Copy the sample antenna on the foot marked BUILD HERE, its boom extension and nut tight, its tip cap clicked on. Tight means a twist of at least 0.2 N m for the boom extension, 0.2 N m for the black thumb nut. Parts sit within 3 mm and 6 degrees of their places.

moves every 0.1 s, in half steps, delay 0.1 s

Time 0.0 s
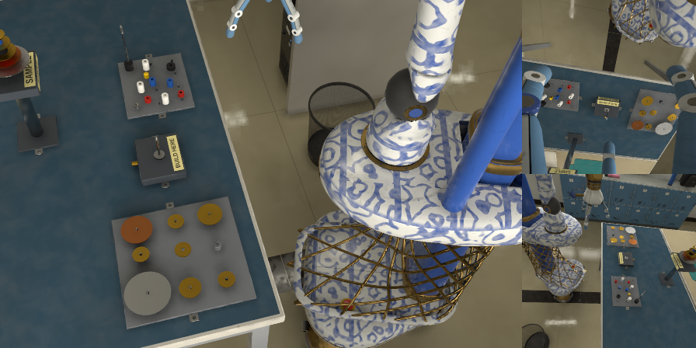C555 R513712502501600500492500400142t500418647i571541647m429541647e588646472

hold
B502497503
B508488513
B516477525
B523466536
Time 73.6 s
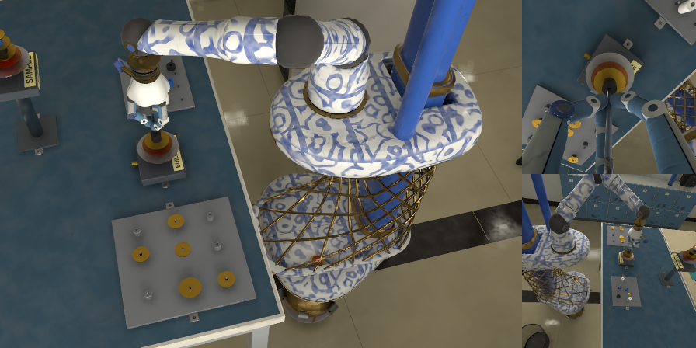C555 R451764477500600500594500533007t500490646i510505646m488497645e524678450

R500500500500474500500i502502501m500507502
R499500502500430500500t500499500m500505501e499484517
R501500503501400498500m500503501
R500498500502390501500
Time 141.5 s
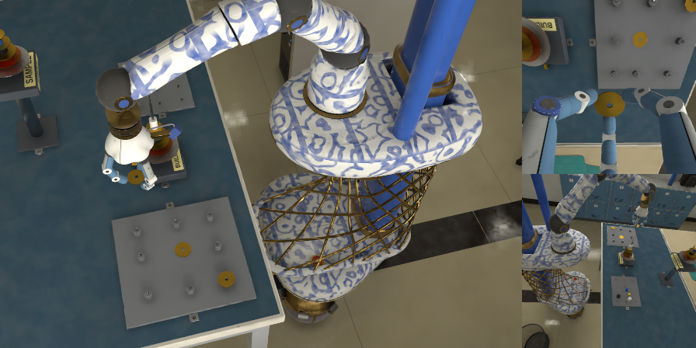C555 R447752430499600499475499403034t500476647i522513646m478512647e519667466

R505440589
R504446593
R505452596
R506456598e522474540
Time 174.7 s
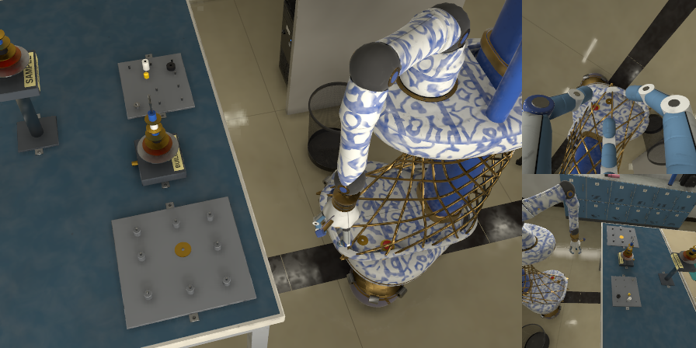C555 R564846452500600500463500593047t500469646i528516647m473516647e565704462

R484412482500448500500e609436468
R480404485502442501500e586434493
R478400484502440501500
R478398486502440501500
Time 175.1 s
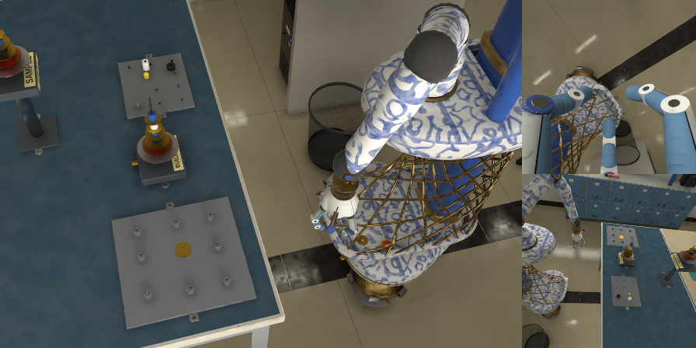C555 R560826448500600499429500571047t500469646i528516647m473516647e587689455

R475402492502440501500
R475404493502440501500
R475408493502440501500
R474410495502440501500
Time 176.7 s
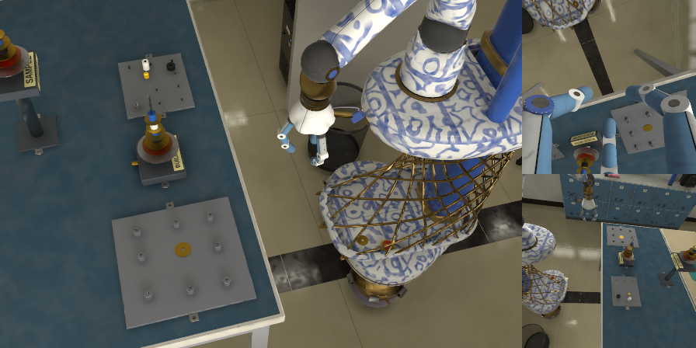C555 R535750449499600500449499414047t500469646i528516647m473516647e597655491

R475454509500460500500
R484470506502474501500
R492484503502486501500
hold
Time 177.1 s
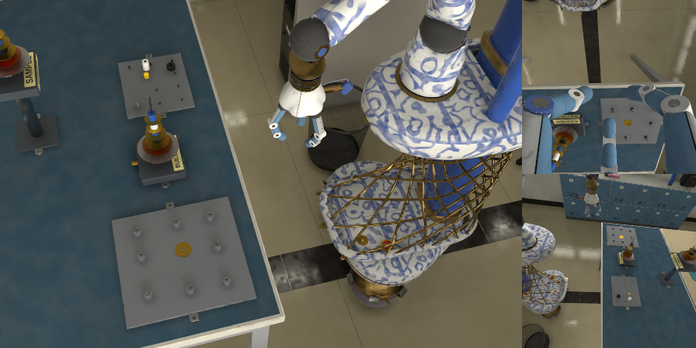C555 R530741451499600500473500404047t500469646i528516647m473516647e596654494

hold
hold
B503500500
B508500500
B515500500
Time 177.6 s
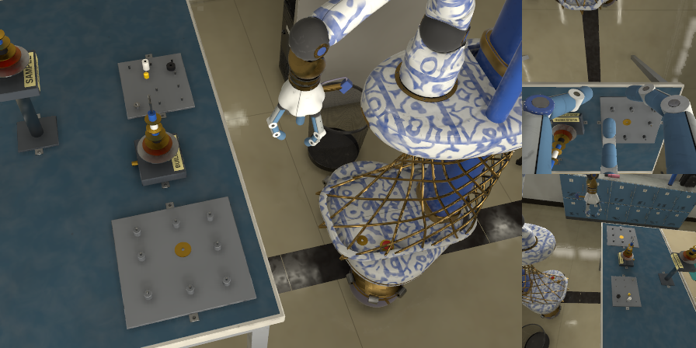C555 R529740451499600500475500403047t500469646i528516647m473516647e595654494

B521500499
B527499499
B532499499
B536500500
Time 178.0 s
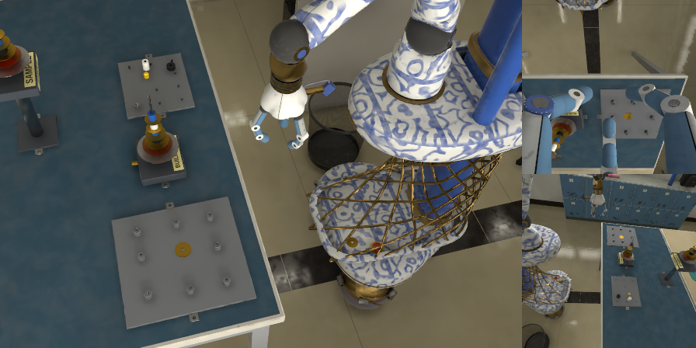C555 R519740449499600500474500403047t500469646i528516647m473516647e587654492

B540500499
B542499499
B544499499
B544499499
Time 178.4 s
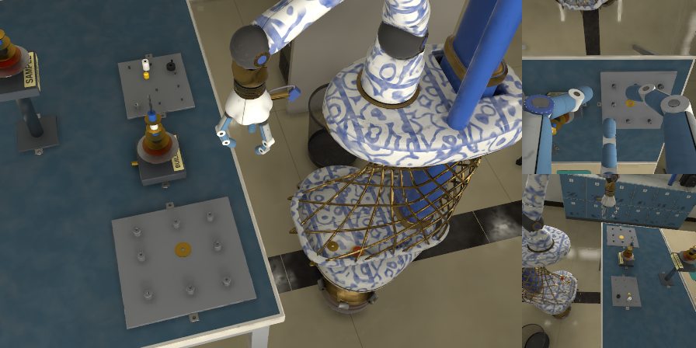C555 R502740445499600500474500403047t500469646i528516647m473516647e570654488

B543500499
B541500499
B539499499
B535499499
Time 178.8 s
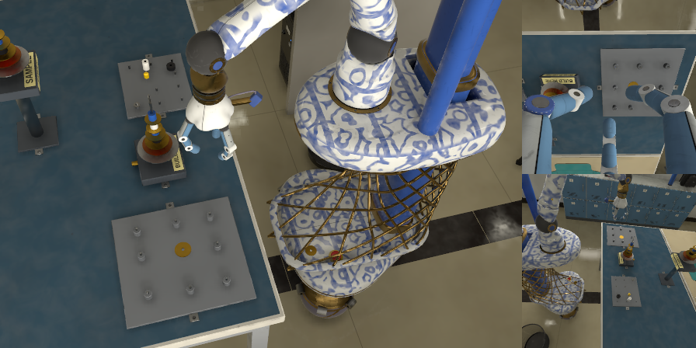C555 R484740441499600500474500403047t500469646i528516647m473516647e552654483

B530500499
B525500500
B519500500
B512500500
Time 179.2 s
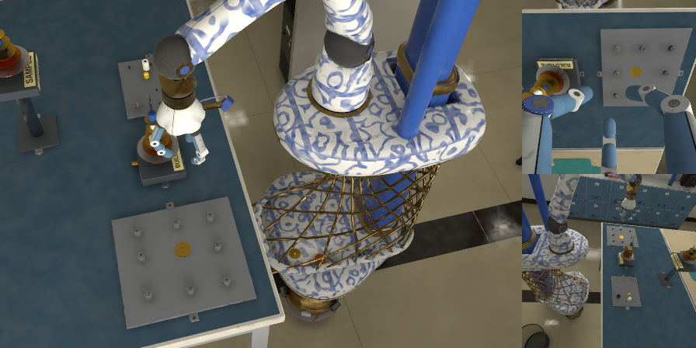C555 R471740438499600500474500403047t500469646i528516647m473516647e538654480

B505500500
hold
hold
hold
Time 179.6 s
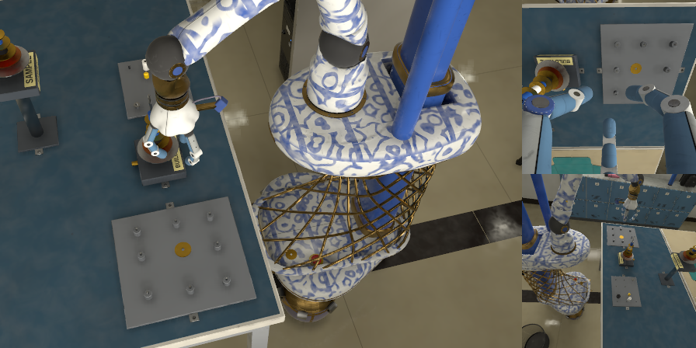C555 R469740438499600500474500403047t500469646i528516647m473516647e535654480

hold
Rt500495502i504503502m496502502
Rt500480505i517510504m483510504
Rt500466504i532519503m468518503
Rt500461499i536521498m463521498
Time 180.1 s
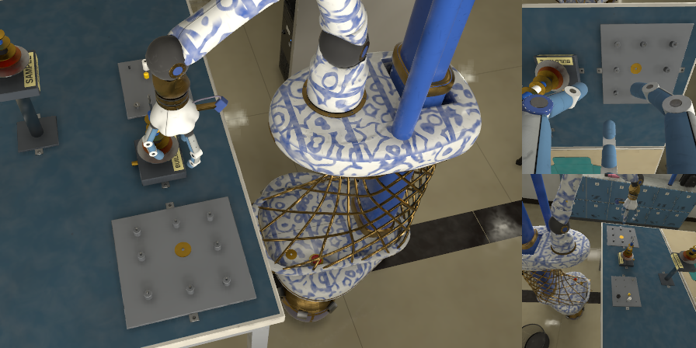C555 R469740438499600500474500404072t500456650i538522650m462522650e535654480

Rt500469495i527516495m472516495
Rm485508496
hold
hold
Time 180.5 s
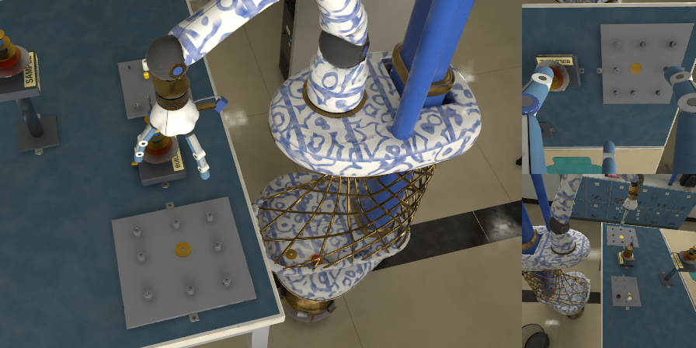C555 R469740438499600500474500404142t500420647i569540647m431540647e535654480

hold
R500502489t500503500i498499500m502499500
R499510478t500512500i493496500m507497500
R496534464501500498500t500513500i489494500m510495500
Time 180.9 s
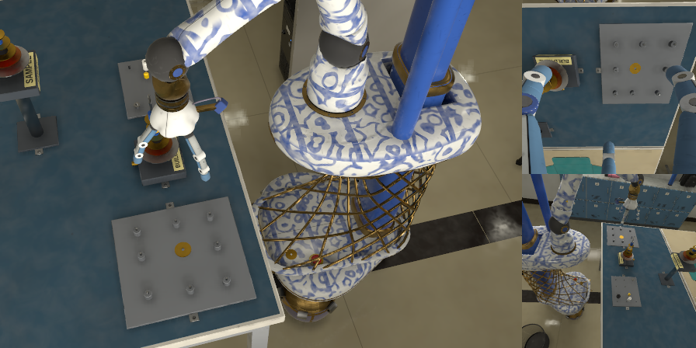C555 R469741436499600500474500403142t500420647i569540647m430540647e535654479

R495558455t500510500i490494500m510495500
R496578448t500507500i490494500m509495500
R497588451t500505500i490494500m509495500
R495594455t500504500i490494500m509494500
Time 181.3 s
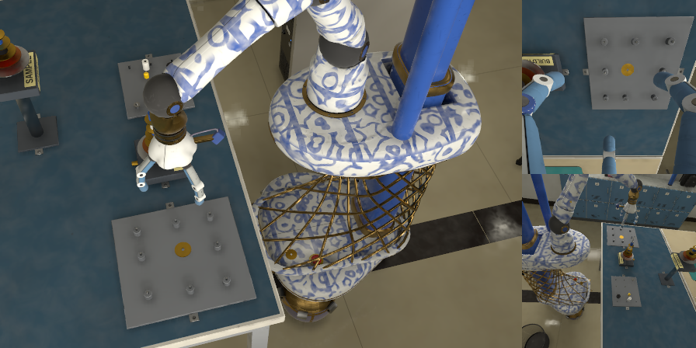C555 R468754427501600501474501404115t500434647i556532647m443533647e530660471

R497598457t500505500i490494500m509494500
R499598462497498501500t500507500i490494500m509494500
R498598469t500508500i490494500m510495500e478548456
R497594477t500508500i490494496m510495499
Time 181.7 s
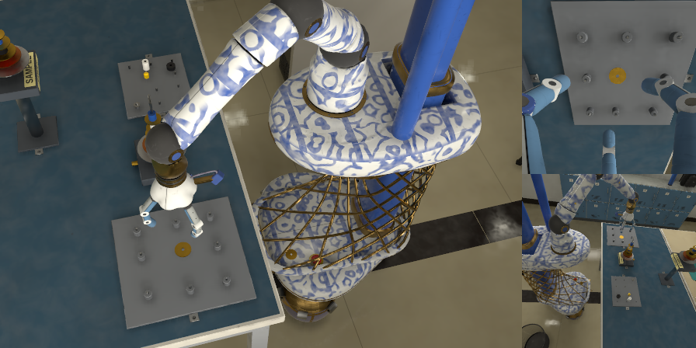C555 R468776418501600501475501403092t500441647i544525647m454526647e524669460

R498586484t500508500i490494492m510494495
R499564491t500508500i490494488m510494491
R499542497t500508499i496498494m511494487
R500520500t500511494i497498494m504498494
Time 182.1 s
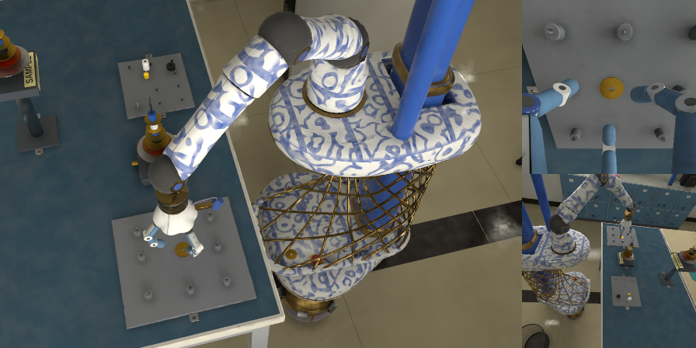C555 R467792414501600500475500403064t500452647i530517637m467519640e519679453

Rt500512490i497499497m503498495
Rt500512488
Rt500508496i497498498m503498497
Rt500500504i497498498m504498498
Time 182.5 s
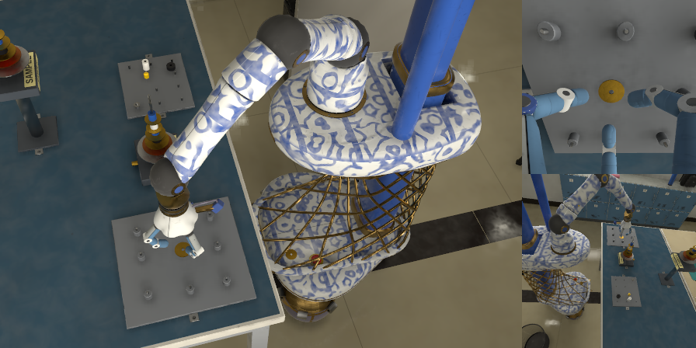C555 R468794414500600500475500403048t500467635i527516633m472516633e519680452

Rt500497502i500500499m500500499
R500502500t500501495i501501500m499501500
R505516498t500501497i499499500m501499500
R508532497t500500498i501500500m499500500
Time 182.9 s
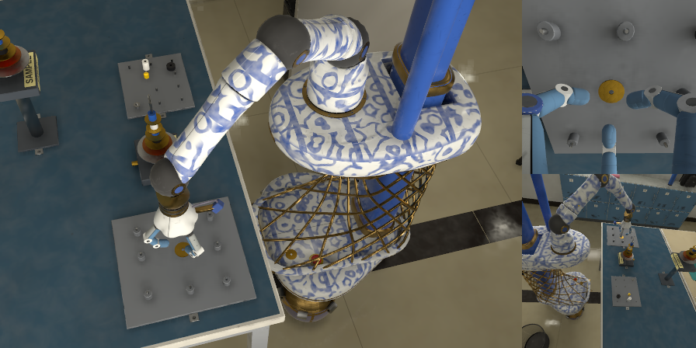C555 R468795414500600500475500403047t500467635i526515632m473515632e518680452

R506534496t500501498
R503528499i501501501
R502520501
R500512500
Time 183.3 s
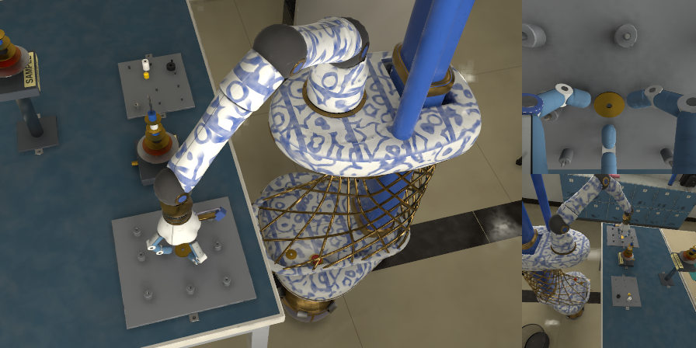C555 R469801414500600500475500403047t500468633i527516633m473515632e517684450

R500506500
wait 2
Rt500502500i498499500m502499500
Rt500504500i496498500m504498500
hold
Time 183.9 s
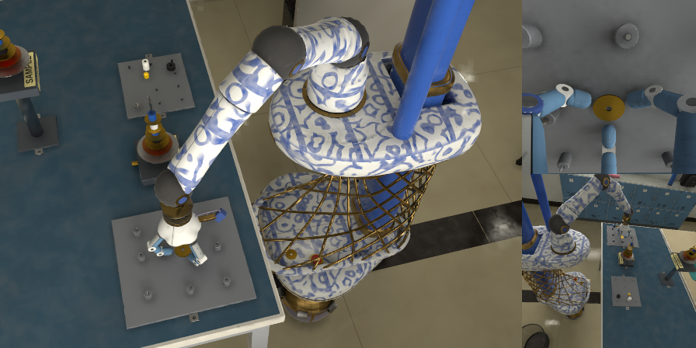C555 R469802414500600500475500403045t500470632i526515632m473515632e517685450

Rt500504500i496498500m504498500
Rt500505500i496498500m504498500
Ri496498501m504498501
Rt500503501i496498501m504498501
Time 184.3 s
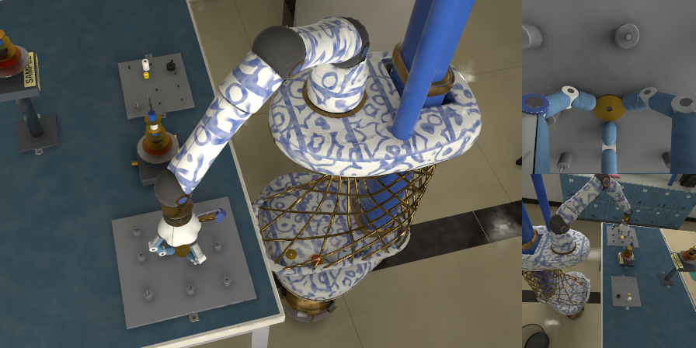C555 R469802414500600500475500403033t500475632i521513632m478512632e517685450

Rt500502501i496498501m504498501
Rt500499500i499499499m502499499
Rt500501498i496497497m504498497
Rt500502497i495497496m505498496
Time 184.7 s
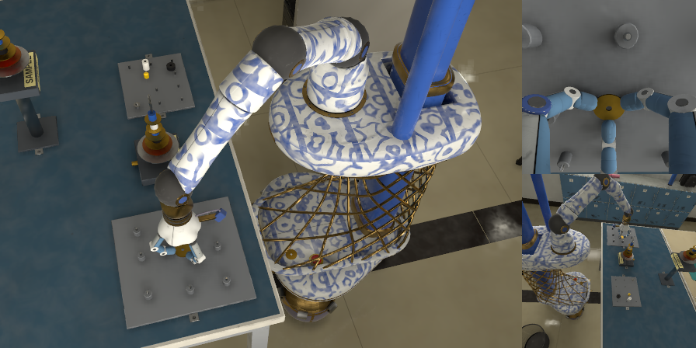C555 R469802414500600500475500403031t500476633i520512633m480511633e517684450

Rm505498497
Rt500503499i495498498
hold
hold
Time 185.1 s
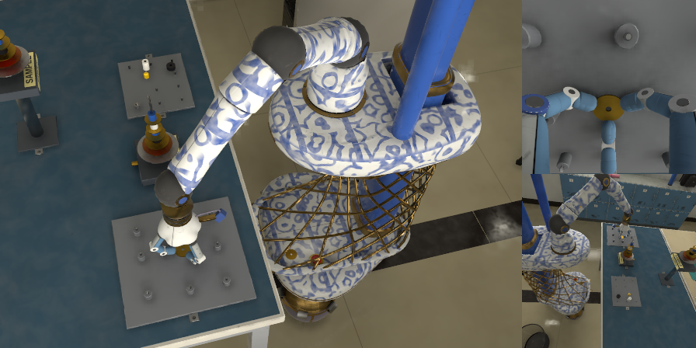C555 R469802414500600500475500403031t500476632i520512632m479511632e517685450

R500492500
R500482500
R499470502
R498458504
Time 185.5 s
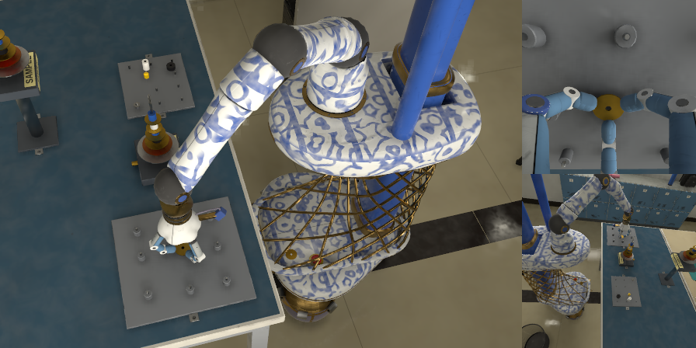C555 R469801414500600500475500403031t500476632i519512632m480511632e517684450

R497434507i496496497
R496412516
R493400527e527448533
R488398538e527450540
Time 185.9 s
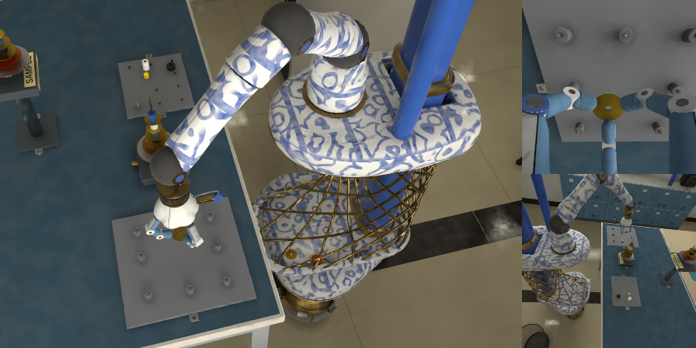C555 R468784416500600500475500403031t500476632i520512632m480511632e520676455

R487400547
R482406558
R481410566
R478416571
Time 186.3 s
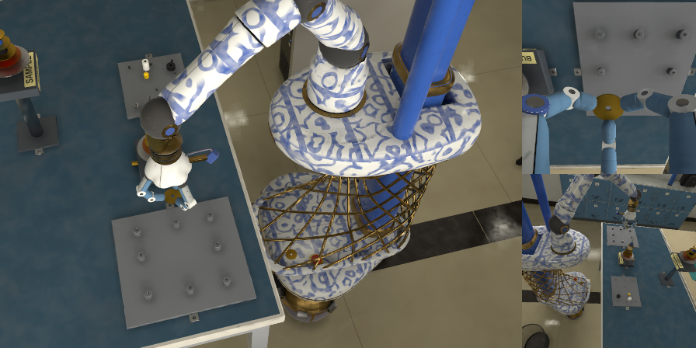C555 R465763427500600499475499403031t500476632i520512632m480511632e525665466

R476422577
R474428580
R475434585
R473438589
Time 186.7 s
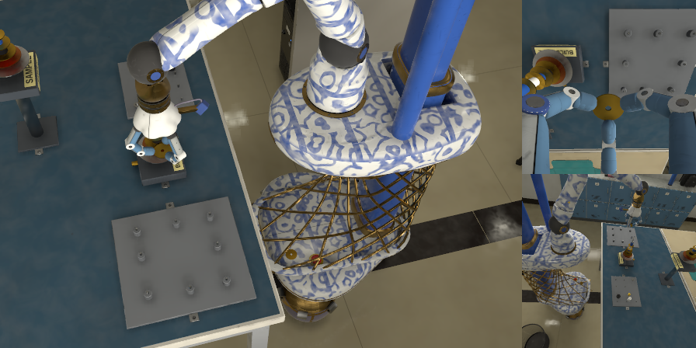C555 R459746444500600499475499403031t500476632i520512632m480511632e528657477

R472442592t500503498i497496498m504498499
R471448594
R472460592502500501500
R474472587
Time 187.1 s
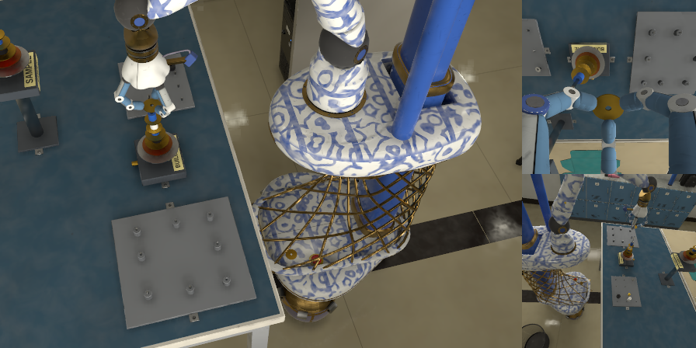C555 R453734465500600499475499403030t500476632i520511632m480511633e529654487

R479488565
R487502540
R495506517
R498502504
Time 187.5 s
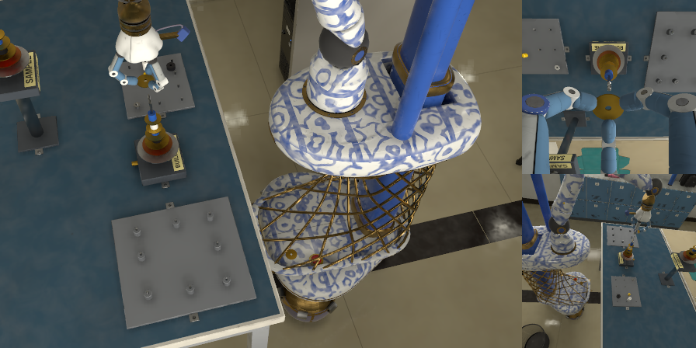C555 R450732477500600500475500403030t500476632i520511632m480511633e528653491

R500500500
hold
R500502500
R503514497e500502489
R504528495i496498498m503497497
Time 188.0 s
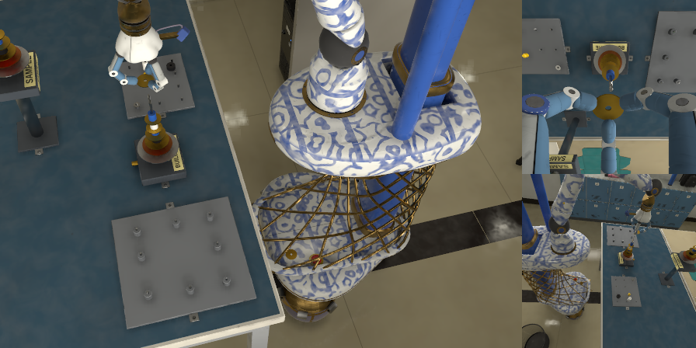C555 R449733477500600500475500403030t500476632i520511632m480511633e528653491

R504536495
R503536499
R500528500
R500518500
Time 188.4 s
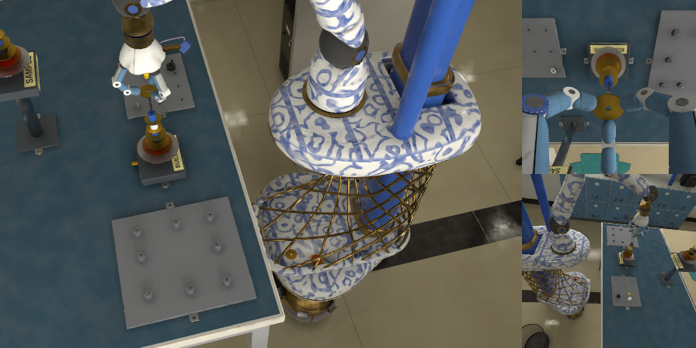C555 R450741476500600500475500403031t500476632i520511632m480511632e527654489

R500512500
R500510500
hold
hold
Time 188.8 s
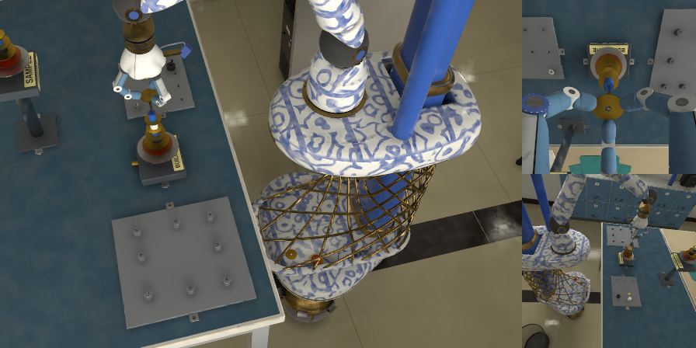C555 R450743476500600500475500403031t500476632i520511632m480511632e526654488

hold
R500518500
R500538500
R500552500
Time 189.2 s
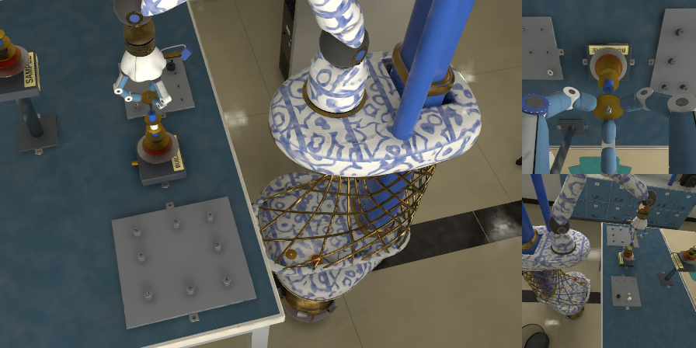C555 R450746476500600500475500403031t500476632i520511632m480511632e526655488

R500554500
R500544500
R500528500t500502499i497498499m503498499
Rt500501500i499499500m501499500
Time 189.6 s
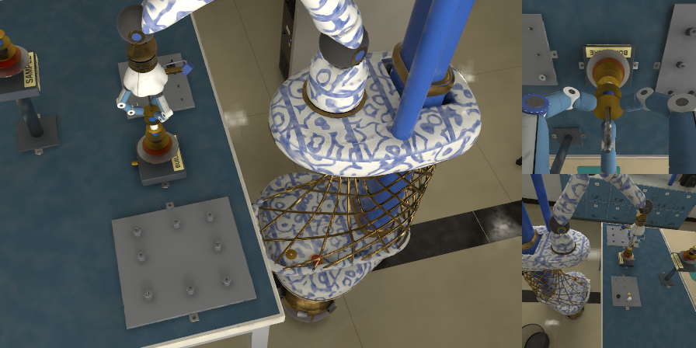C555 R450757476500600500475500403031t500476632i520511632m480511632e522657486

Rt500499500i501500500m499500500
Rt500498500i501501500m499501500
Rt500497500i502502500m498502500
Rt500494500i506504500m494504500
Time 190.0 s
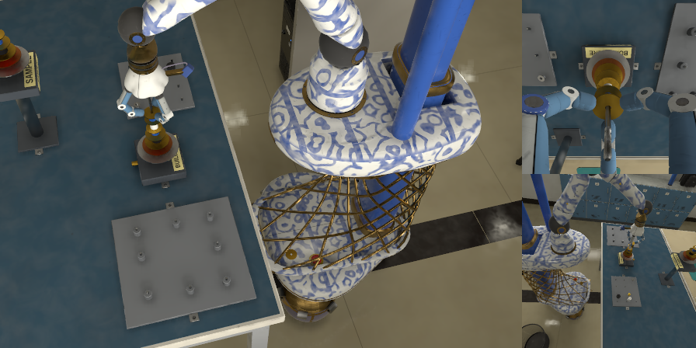C555 R450757476500600500475500403032t500474632i521511633m479511632e522657486

Rt500496500
Ri504503500
R500496500
R500486500
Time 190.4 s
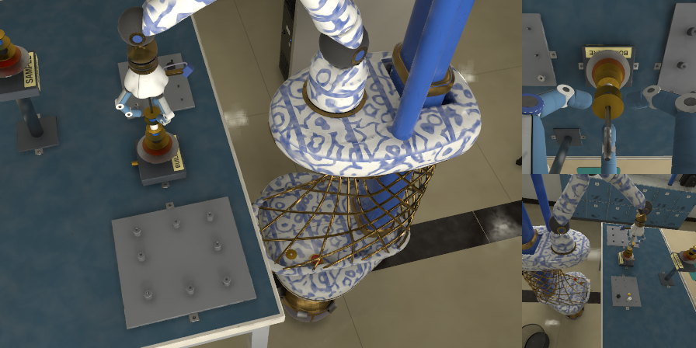C555 R450757476500600500475500403044t500470632i526515633m474515632e522657486

R500470500
R502446501
R502430501
R500426500
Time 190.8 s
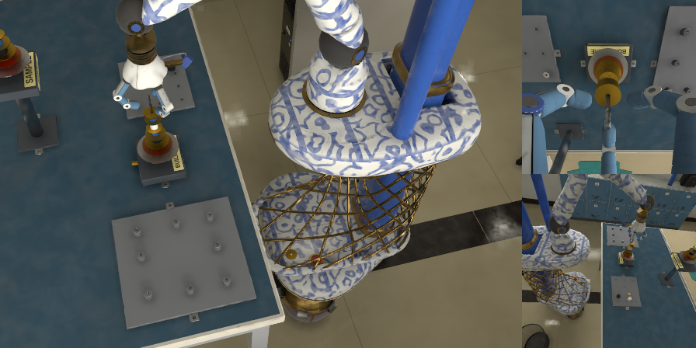C555 R450748476500600500475500403045t500470632i526515633m473515632e524655487

R500430500
R499448502
R500466500
R500484500
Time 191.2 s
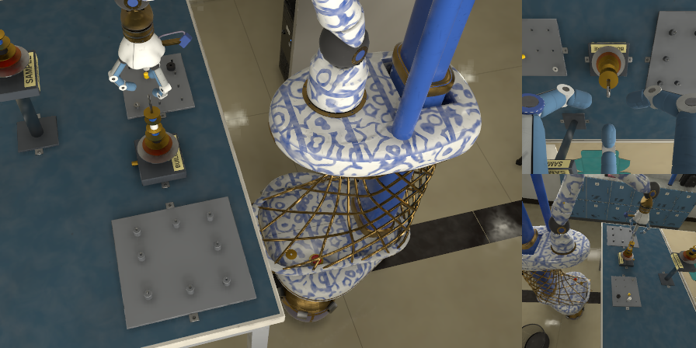C555 R450735476500600500475500403045t500470632i526515633m473515632e528653490

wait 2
Rm500501500
R500498500t500494506i505503506m495504506
Rt500478514i519511514m481511514
Rt500464514i530517514m470517514
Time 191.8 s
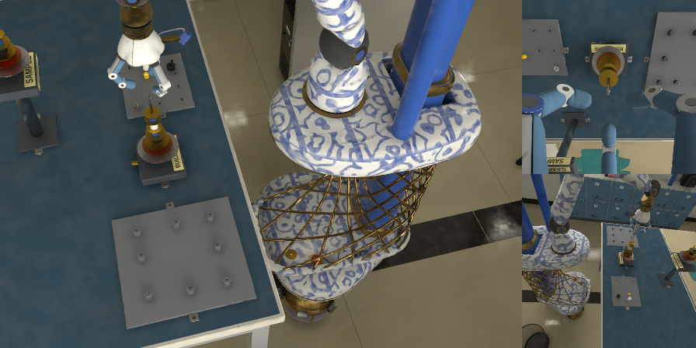C555 R450734476500600500475500403045t500469633i526515633m473515633e528653491

Rt500458507i534519508m466519508
Rt500470501i524514502
Ri516509498m485509498
Ri507504498
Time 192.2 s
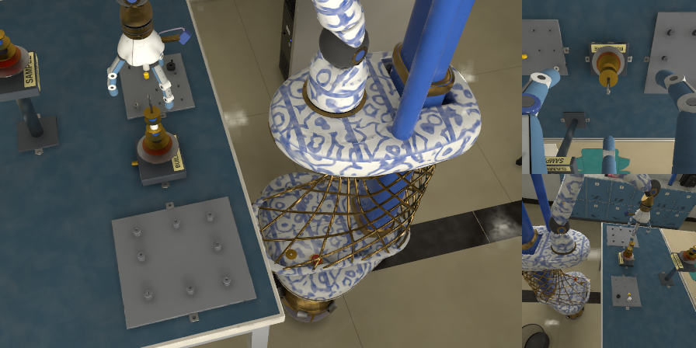C555 R450734476500600500475500403134t500423648i564537648m436537648e528653491

Rt500499499
R498500504t500504500i498499500m502499500
R495504517t500509500i493496500m508496500
R491508537t500512500i490494500m510494500
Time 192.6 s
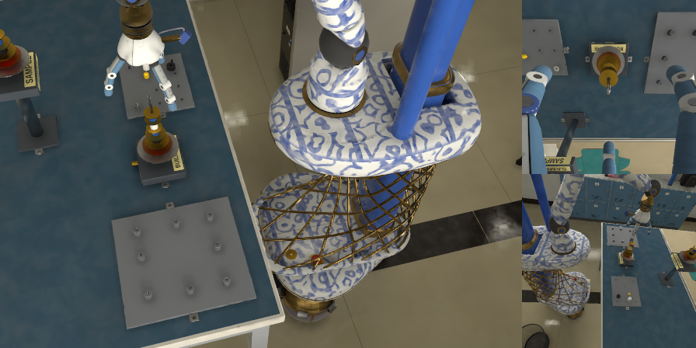C555 R450734476500600500475500403142t500418647i571541647m430541647e528653491

R485516565t500510499i491495499m509494499
R483524586t500507499i491495499m509494499
R480530598t500505500i490495500m510494500e477508512
R478534602t500505500i489494500m511494500e469510511
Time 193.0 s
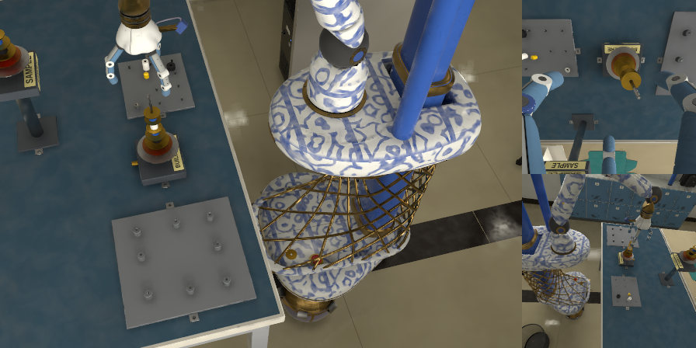C555 R447737489500600500475500403117t500433647i558533647m443533646e526653493

R478538602t500506500i489494500m511494500
R478540602t500508500i490494500m511494500
R477544599t500508500i490494500m511494500
R478546597t500509500i490494500m511494500
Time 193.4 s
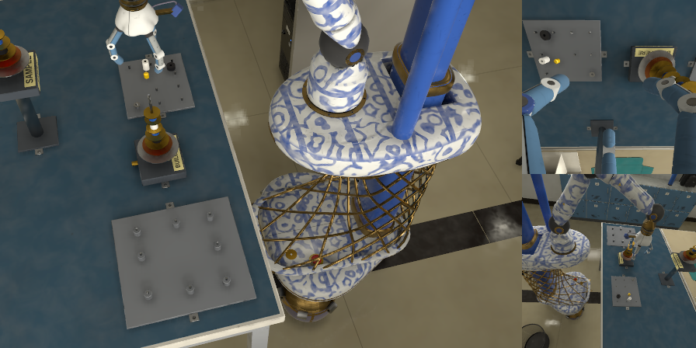C555 R443746511500600499475499403092t500440647i545526646m456525646e518656497

R479550595t500509500i490494500m510494500
R480554594t500509500i490494500m510494500
R481560590t500510500i490494500m510494500
R481566585t500512500i490494500m510494500e450542531
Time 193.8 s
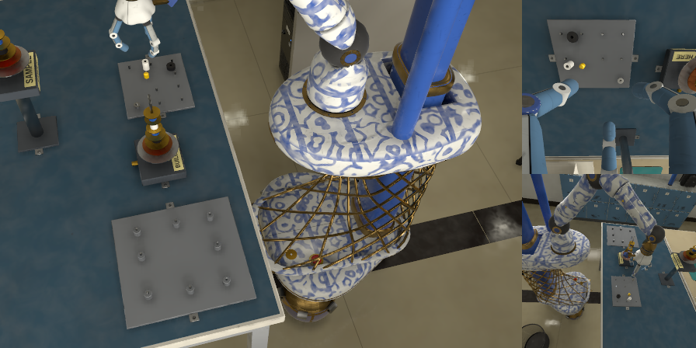C555 R438757532501600499475499403066t500452647i533519647m468518647e507663504

R483574580t500512500i490494500m510494500
R483578571t500512500i494496500m504498500
R486582557t500512500i495497500m504498500
R491582542504500502500t500512500i496498500
